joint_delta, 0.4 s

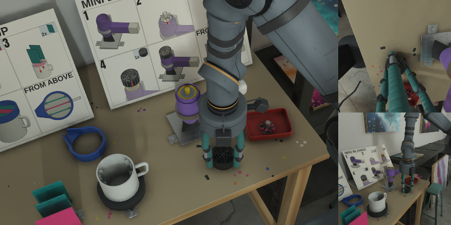R joints 7 -37 42 134 1 5 -99, 449 115 20, -1 0 -100, 82 58 0, 57. Torso joints 799. Camera -67 371 938, 60 -16 -79, -38 -92 -9

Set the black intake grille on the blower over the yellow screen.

R493512359482428689400491
